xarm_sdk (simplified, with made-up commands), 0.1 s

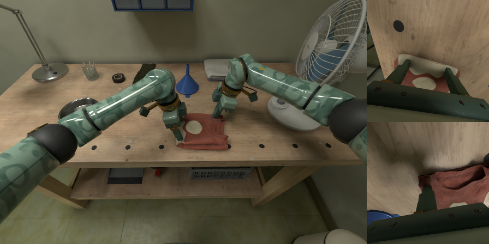R 574 -128 905, 0 23 -97, -100 0 0, 0. L 509 13 904, 0 -24 -97, 100 0 0, 80. Base. Head 0 50. Camera 140 0 1379, 64 0 -77, 0 -100 0
right.set_servo_cartesian([573.8, -127.6, 905.1, 179.9, 13.3, -90.0])
right.set_gripper_position(0)
left.set_servo_cartesian([508.5, 12.9, 904.1, -179.8, 14.2, 90.1])
left.set_gripper_position(615)
base.move(0.0, 0.0, 0.0)
head.move(0.0, 50.0)

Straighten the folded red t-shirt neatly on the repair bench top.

right.set_servo_cartesian([574.4, -133.3, 905.0, 179.9, 13.3, -90.0])
right.set_gripper_position(4)
left.set_servo_cartesian([508.6, 12.8, 903.6, -179.9, 14.2, 90.1])
base.move(-0.2, 0.0, 0.0)
